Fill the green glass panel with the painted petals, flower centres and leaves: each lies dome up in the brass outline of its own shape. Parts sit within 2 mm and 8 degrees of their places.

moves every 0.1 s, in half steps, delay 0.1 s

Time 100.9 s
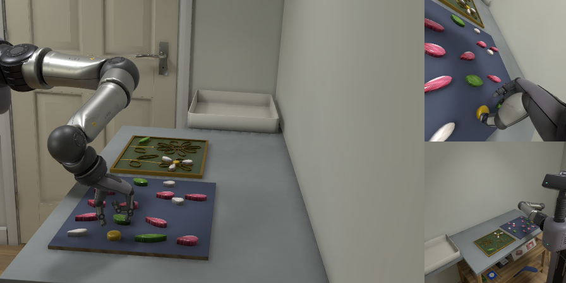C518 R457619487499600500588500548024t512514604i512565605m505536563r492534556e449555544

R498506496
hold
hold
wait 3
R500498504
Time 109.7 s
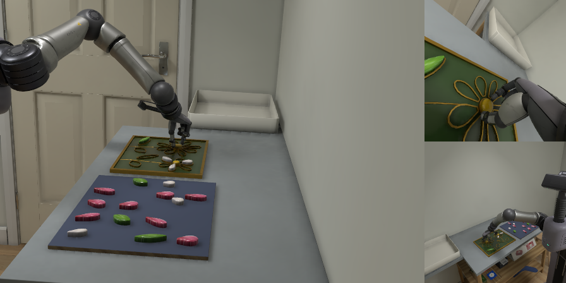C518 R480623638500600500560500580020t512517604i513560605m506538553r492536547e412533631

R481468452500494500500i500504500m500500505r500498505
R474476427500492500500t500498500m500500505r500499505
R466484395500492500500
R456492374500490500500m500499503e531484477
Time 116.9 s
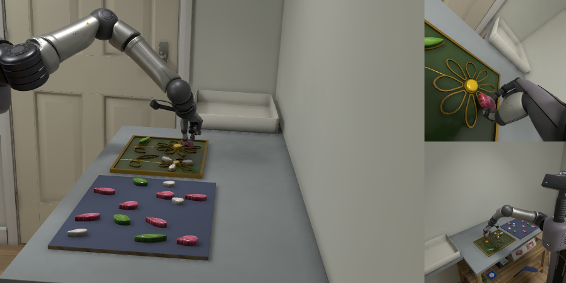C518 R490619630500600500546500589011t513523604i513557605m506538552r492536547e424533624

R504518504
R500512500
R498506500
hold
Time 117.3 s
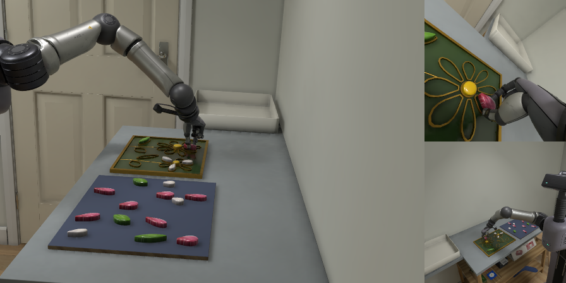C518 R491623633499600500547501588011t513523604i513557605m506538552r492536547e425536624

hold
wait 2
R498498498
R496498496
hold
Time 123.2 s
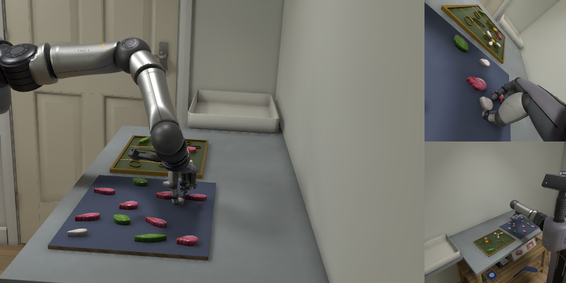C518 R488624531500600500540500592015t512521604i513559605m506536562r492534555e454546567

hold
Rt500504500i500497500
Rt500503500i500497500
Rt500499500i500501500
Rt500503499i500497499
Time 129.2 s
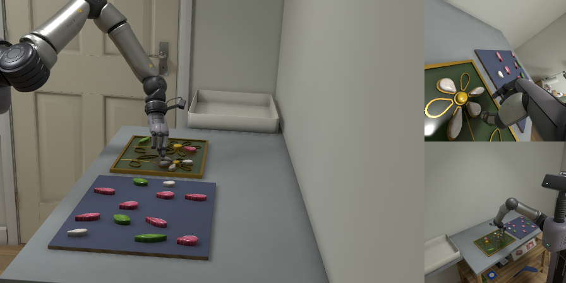C518 R470618591500600500517500401022t512515604i512564605m505536562r492533555e416517619

R461494381500574500500e548488451
R458502374500578500500e556496446
R461508383500574500500e556504446
R466512406498560500500e552510454
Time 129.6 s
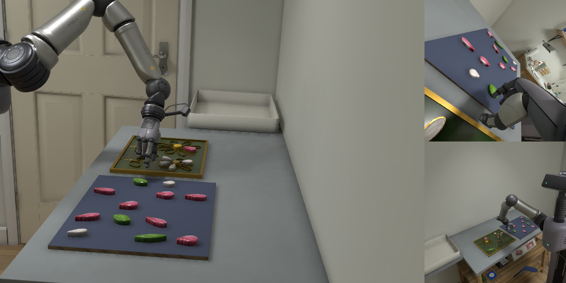C518 R464617571500600501473501404025t512514604i513566605m505536562r492534555e423515612

R476516431498544500500
R485514458498526500500
R490512479
R497506494500504500500
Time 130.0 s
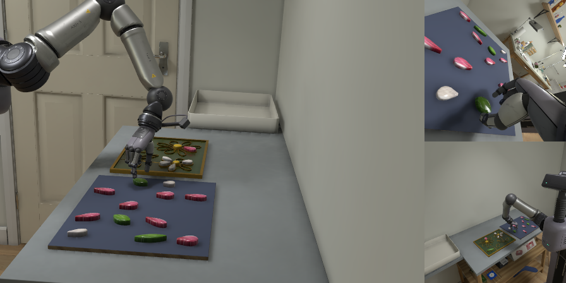C518 R461620559500600500450500413025t512513604i513566605m505536562r492534555e431517605

hold
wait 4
R498498502
hold
hold
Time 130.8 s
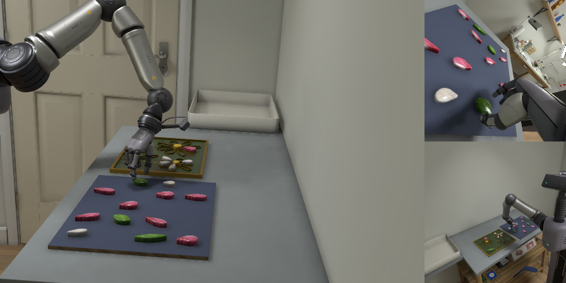C518 R460620559500600500449500414025t512513604i513566605m505536562r492534555e432517604

R498508502500498500500t500502500i500498500
R498516502500496500500t501507500i501493500m500500499r500500499
R498520502500496500500t500502500i500498500m500500501r500500501
R498518500500496500500t500506500i500494500m500500499r500500499
R498512500t500498500i499502500m500501501r500500501
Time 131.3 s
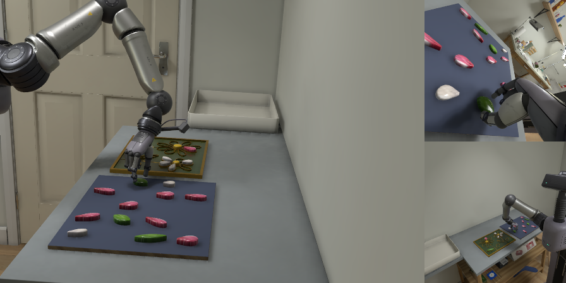C518 R460623559500600500451500413019t513517604i513562605m505536562r492534555e433519605

R498508500t500502500i499497500
Rt500503500i500496500
hold
Rt500504500i500496500
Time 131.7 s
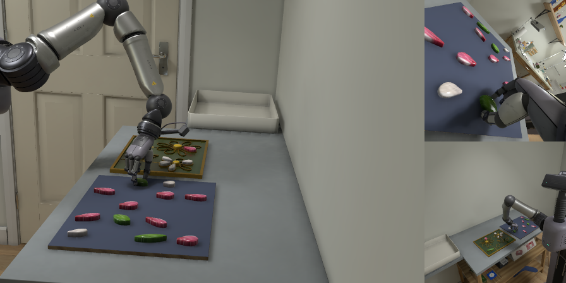C518 R460625559500600500452500413017t513519604i513560605m505537562r492534556e434520605

Rt500501500
Rt501506499i501493498m500500498r500500498
Rt501510498i502489497m500500497
Rr500500497
R498496500t500508498i500493498m500500497
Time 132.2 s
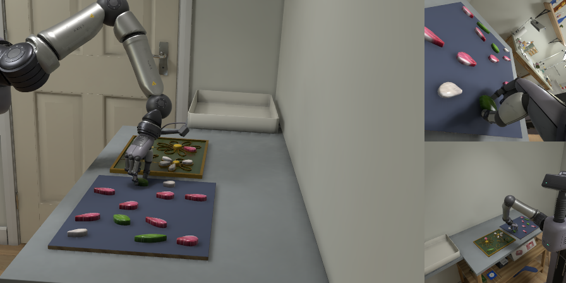C518 R460625559500600500452500413014t513520604i513557605m505537560r492534554e434520605

R498484502t500505499i499496499r500500498
R495468506500502500500i500496499m500500497r500500498
R492460519500508500500r500500498
R490462535500518500500r500501498
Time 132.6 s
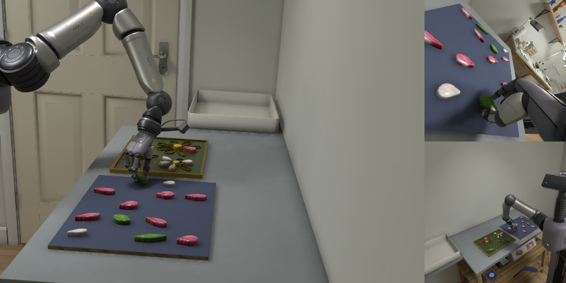C518 R460622560500600500451500413015t513520604i513558605m505537557r492534551e432519605

R485472561500530500500
R481480582500540500500
R474488602500550500500e482498520
R471496613500554500500t501506499i501494499e486502521
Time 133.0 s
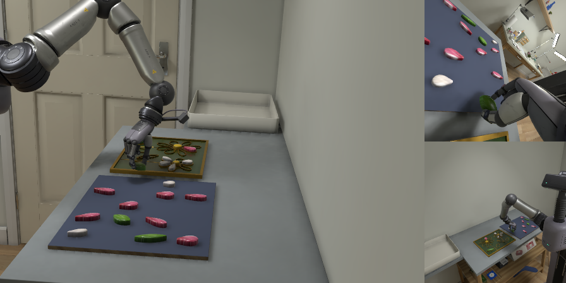C518 R458617571500600500436500423015t513520604i513558605m505537556r492535550e428516608

R471504613500554500500t501507499i501493499m500500499r500500499
R474510604500550500500t501508498i501491498m500500498r500501498
R478516584502542500500t501509498i501490498
R483520562502532500500t500510498i501489498m500501498r500501498e500522518
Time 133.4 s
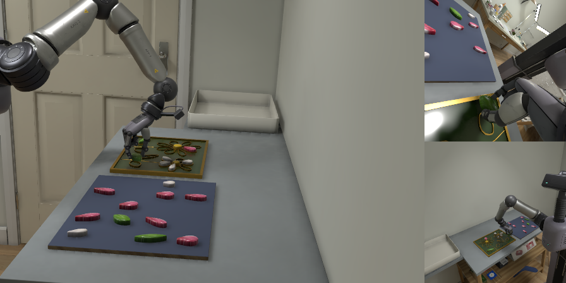C518 R453618590500600499415500447014t513521604i513558605m505537555r492536548e425517612

R488522537t500511497i501489497e502526520
R494522519500510500500t500507498i501493498e502526520
R497518506t501504499i501496499r500500501e505520513
R498514502m500499501r500499502e505514507
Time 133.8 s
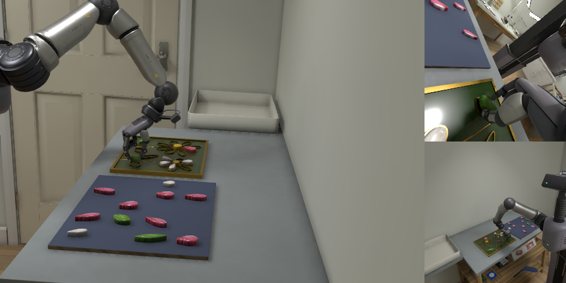C518 R452622596500600499410500457015t513520604i513557605m505538553r492536547e425521615

R498508500502500500500t500505499m500499502e504508502
R498502500e502502500
Re500500498
hold
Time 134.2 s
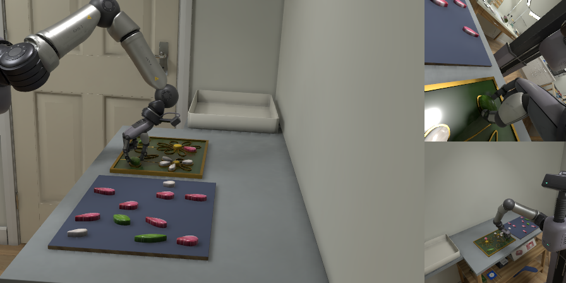C518 R452623596500600500409500458015t513520604i513558605m505537555r492535549e426522616

hold
hold
R498500500500498500500
R498504502
R498506502
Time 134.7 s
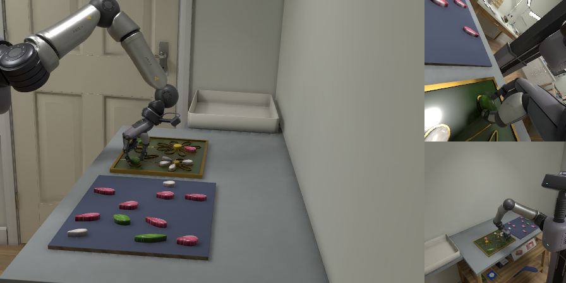C518 R452623596500600500410500457015t513520604i513558605m505537555r492535549e426522616

hold
R498502500t501504500i500496500m500500501r500500501
Rt500501500i500499500r500500501
Rt500499500i500501500m500500499r500500499
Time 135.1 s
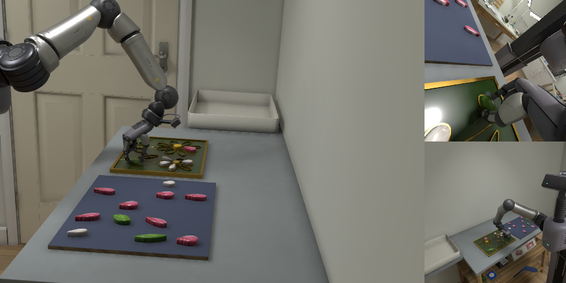C518 R452624597500600500410500457015t513520604i513558606m505537556r492535549e426523616

Rt500498500i500502500m500500499r500500499
Rt500497500i500503500
hold
Rm500500503r500499502
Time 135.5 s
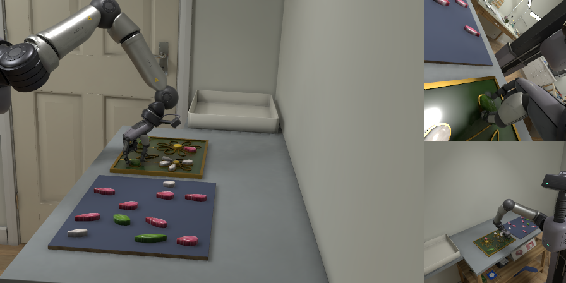C518 R452625597500600500410500457019t513518604i513561606m505537555r492535549e426523616

Rm500500505r500499504
R498496500i500501500m500500505r500499505
R498484500m500500504r500500504
R498472498m500500502r500500503
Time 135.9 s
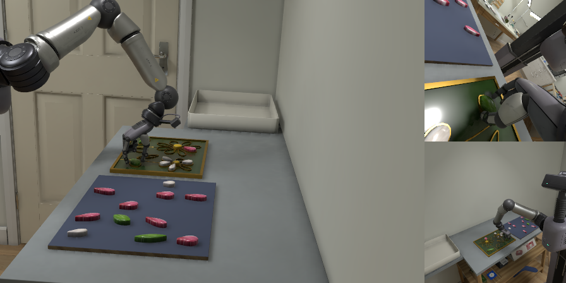C518 R452624596500600500410500457020t512517604i513562606m505537560r492534553e426523616

R495464489500496500500m500500502
R495464475500490500500t500503500i500496500
R492470449498480500500t500504500i500495499
R491476420498470500500t500502500i500497500
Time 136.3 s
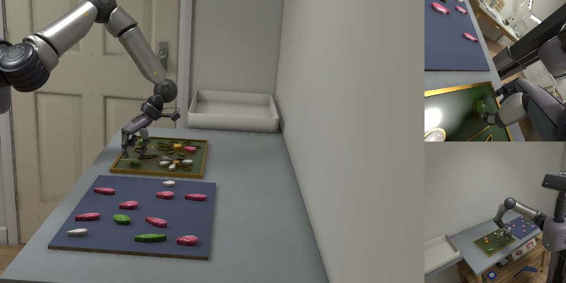C518 R451619594500600500411500454018t513518604i513561606m505536562r492534555e424520615

R486486390500458500500t500503499i500496499
R483492367500450500500t500500501i499500500e505476472
R481496353500444500500t500499500e512478467
R479498347498440500500t500499500i500501500e518482466
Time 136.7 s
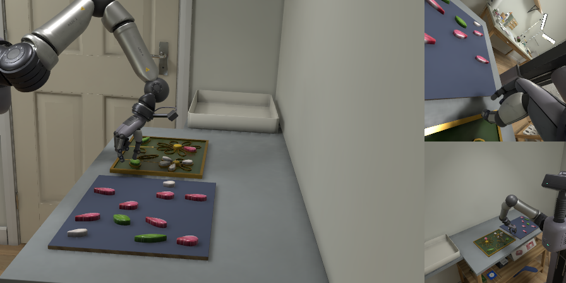C518 R449616575500600500426500433015t513520605i513558605m505536562r492534555e423515612

R479498345498440500500
R479498345498440500500
R480498343498440500500
R480498343498438498500
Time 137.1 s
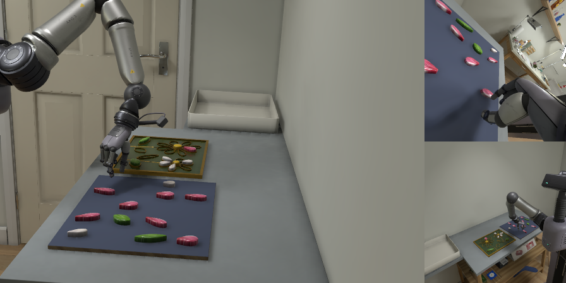C518 R446616547500600501454500411016t513520604i513559605m505537562r492534555e427513605

R480498343498438498500
R479498345498438498500
R480498343498440500500
R481498345498440500500e547524370
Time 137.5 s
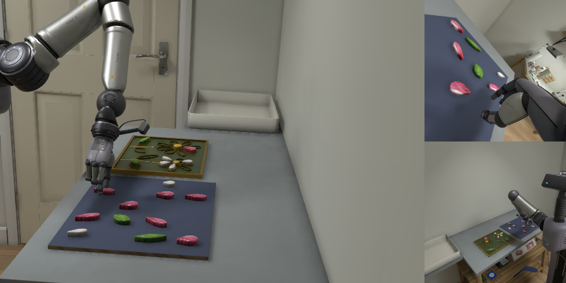C518 R443616520500600501489501401016t513520604i513559605m505537562r492534555e436514591

R483502353498444500500e539532370
R483508369498448498500e530542379
R484512395498458498500e523546400
R487516422496470500500e519546426
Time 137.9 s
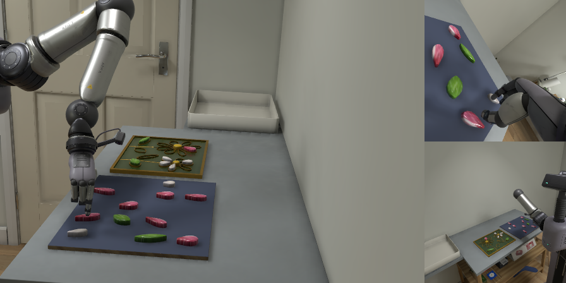C518 R440617495500600501522501403016t513520604i513559605m505537562r492534555e443518569

R493514453498482500500e513536455
R497510477e509524477
R499506494e505512491
R498502500
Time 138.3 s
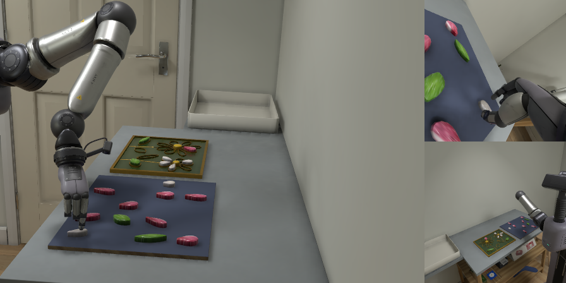C518 R439620487500600501533501406016t513520604i513559605m505537562r492534555e445524559

hold
hold
hold
R500506502t500502500i500499500
R498514502498502500500t500506499i500495499m500500499r500500499
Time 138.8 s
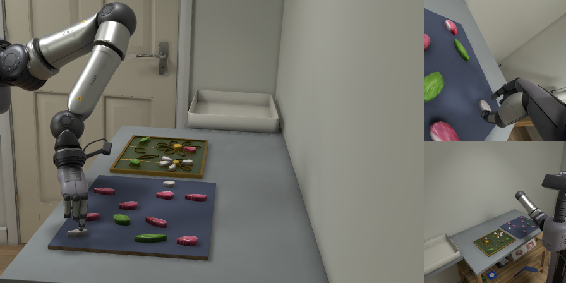C518 R439620487500600500533500406016t513520604i513559605m505537562r492534555e445525558

R498518500t500501500i500499500m500500501r500499500
R498518500t500504499i500496499m500500499r500500499
R500512502t500499500i500501500m500500501r500500501
R500508502t500504499i500496499m500500499r500500499
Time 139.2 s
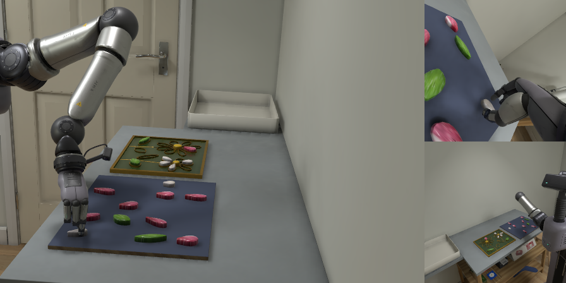C518 R439624487500600500532500405010t513523604i513556604m505536562r492534555e447527557

Rt500502501i500498501m500500501r500500501
Ri500494501
R498500502t500501501i500498501
Rt500503500i500496500
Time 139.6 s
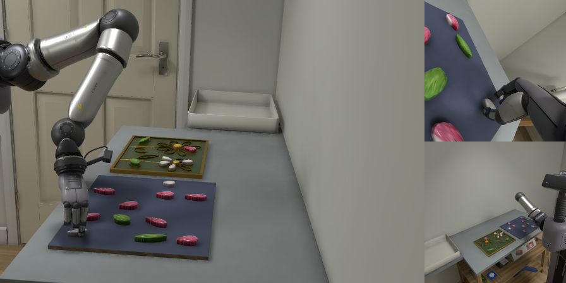C518 R439624487500600500532500405007t513525604i513553605m505536562r492534555e447528557

Rt500501500i500498500
Rt500505499i501494498m500500499r500500499
Rt501509497i502490496m500500497r500500497
R500496502t501511497i502489496
R500482504500502500500m500500497
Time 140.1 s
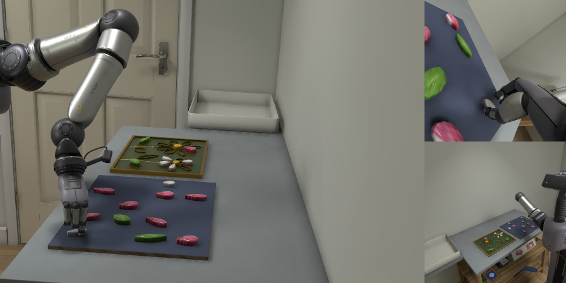C518 R439625487500600500532500405005t513526604i514550605m505537561r492534554e447528557

R501468508t501511497m500500497r500500498
R507460523500506500500r500500498
R519462542500512500500m500500497r500500498
R534470570500520500500
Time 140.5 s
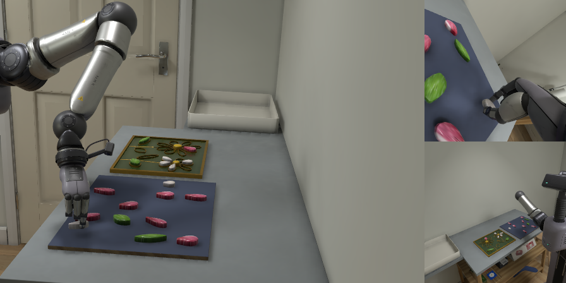C518 R440620489500600500530500405004t513527604i514550605m505537557r492534551e446524559

R545478596500528500500m500500497r500500498
R555488619500534500500
R561494636500538500500
R564498644500540500500m500501498r500501498
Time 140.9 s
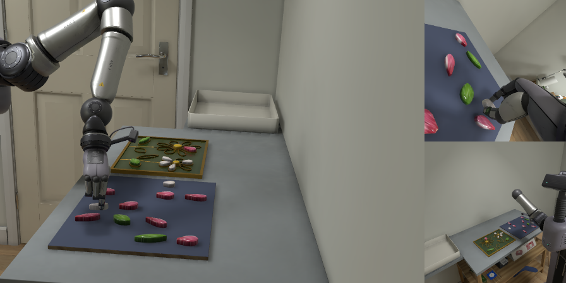C518 R448616505500600499513499401004t513527604i514550605m505537554r492534549e442517574

R566500646502542500500
R566500644502542500500e466498583
R566500644502542500500e472502565
R568500645502542500500r500501499
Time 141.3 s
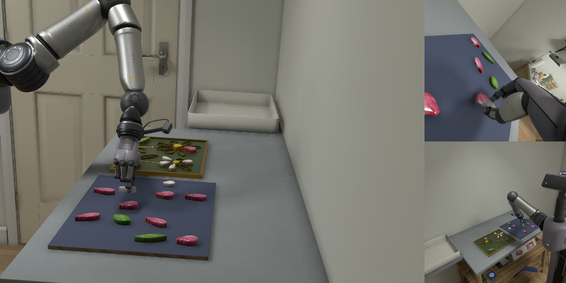C518 R460617530500600499488499401005t513527604i514550605m505538553r492535548e436516594

R568498645502542500500
R568498645502542498500
R568498643502542498500e504534533
R570498643502540498500e513542526
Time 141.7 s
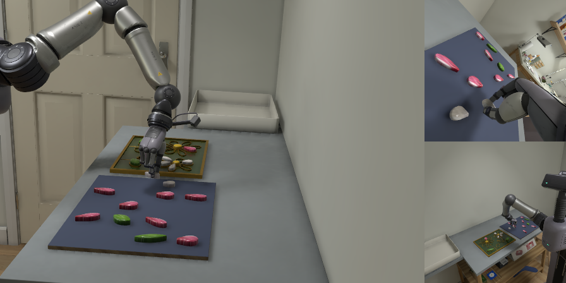C518 R471617555500600499463499407005t513527604i514550605m505538553r492536547e433519604

R569500641502540500500e520552518
R565504632502538500500e527560513
R559508617500536500500e531568508
R548512594500528498500
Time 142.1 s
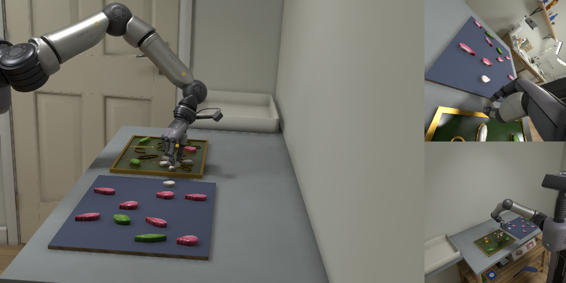C518 R483617580499600499442499418005t513527604i514550605m505538553r492536547e436527609

R535518566502522498500
R522520539
R512520517502508498500
R506518505
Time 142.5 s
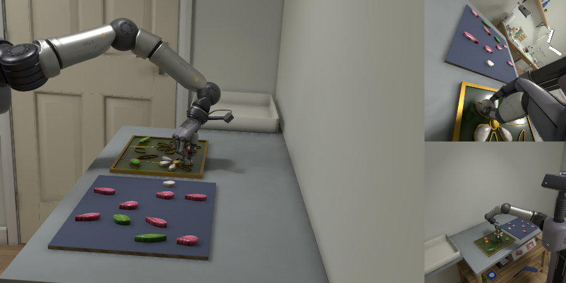C518 R489621592499600500433499426005t513527604i514550605m505538553r492536547e440537609

R502512500
hold
hold
Rt502511496
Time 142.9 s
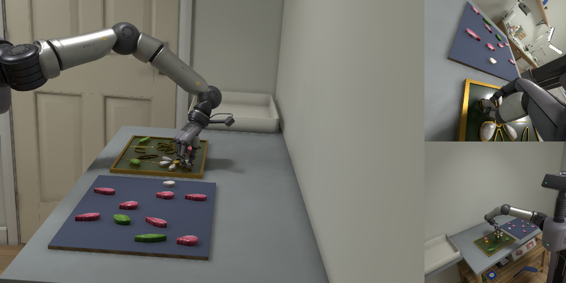C518 R489623592500600500432500427005t513527604i514550605m505538553r492536547e441540609

hold
R498498500
hold
R498500500500504500500
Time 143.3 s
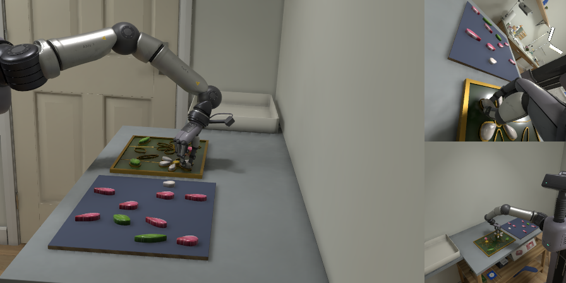C518 R489623592500600500432500427005t513527604i514550605m505538553r492536547e441540609

R496502498500508500500
R496504498
R498504500
R498504500
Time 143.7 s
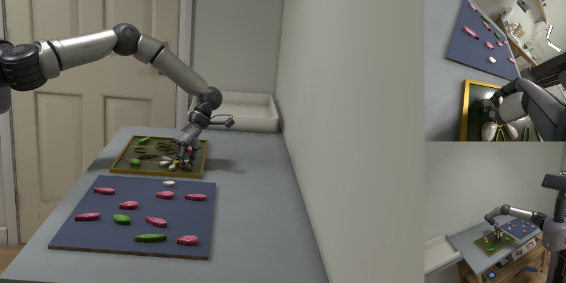C518 R489624592500600500429500429005t513527604i514550605m505538553r492536547e442540608

Rt501508498i501492498
R498500500t500503499i500497499
Rt500499500i500501500
Rt500498500i500502500
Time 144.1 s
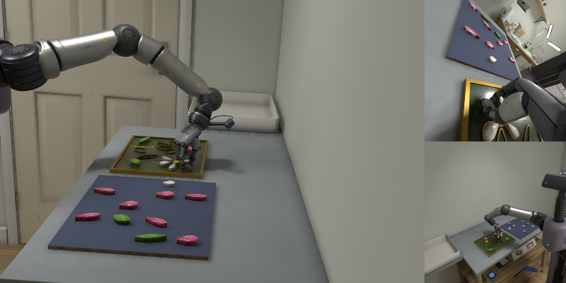C518 R489625592500600500429500429006t513526604i513551605m505538553r492536547e442541608

Rt500498500i500502500
Rt500498500
hold
Ri500502500m500499504r500499503
